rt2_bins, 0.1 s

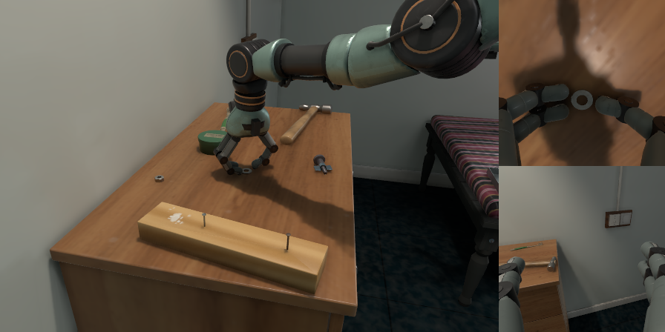R 624 -257 1171, 85 53 -7, 53 -85 1, 126, tips 0 -75 146, 12 74 147, -12 74 147. L 583 435 954, 10 -2 -99, -15 -99 0, 26, tips 0 22 129, 12 -21 131, -12 -21 131. Camera -17 803 1311, 76 -48 -44, -53 -85 1

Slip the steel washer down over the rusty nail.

0 128 128 128 128 128 128 0 128 128 128 128 128 128 128 128 128 128 128 127 128 128 128 203 128 128 128 128 128 128 128 128 128
